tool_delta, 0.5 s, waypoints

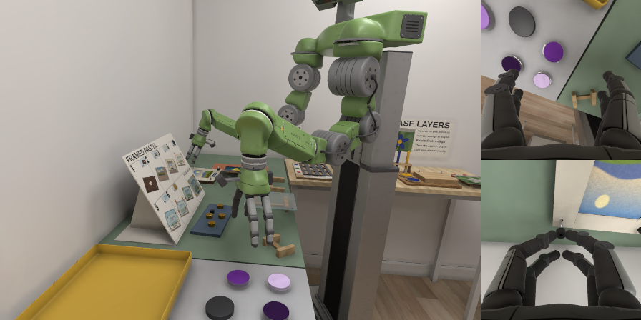R -253 412 1532, -39 92 0, 1 0 -100, 11, tips 18 -13 146, 18 14 146, -18 10 144, -18 -9 145. L 38 339 657, 0 100 0, -32 0 95, 126, tips 18 74 147, 18 -74 147, -18 -74 147, -18 74 147. Base. Camera 478, 1 26 97, 100 -4 0

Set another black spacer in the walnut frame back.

R510500521500500500489t500503499i500495499m500500500r500500500 L500500500 B500500500
